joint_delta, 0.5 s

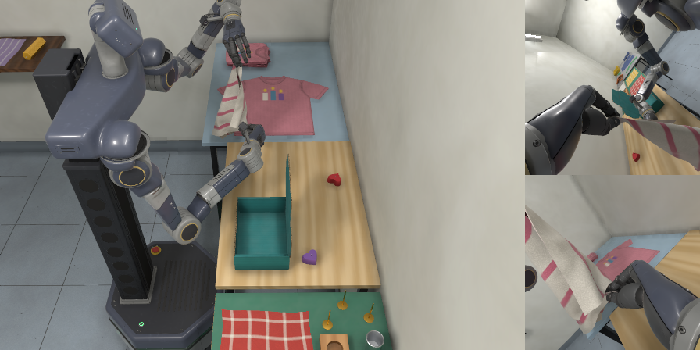R joints -19 22 -23 82 69 -54 16, 354 241 138, -58 75 -33, 79 61 1, 0, tips 12 42 125, 21 50 126, 2 52 126, -13 47 122, -28 49 109. L joints 75 70 -34 96 134 -106 -59, 347 279 388, 30 -45 -84, 15 89 -42, 0, tips 15 -42 124, 21 -50 126, 8 -49 127, -12 -47 121, -28 -49 109. Torso joints 549. Base. Camera 427 -1056 1178, 0 71 -70, 100 -1 -1

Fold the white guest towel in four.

R539394496757216450669501t507534484i498482492m503489494r500501500l500500500 L485508487500402587541500t505469484i498519491m497511494r500500500l500500500 B500500500
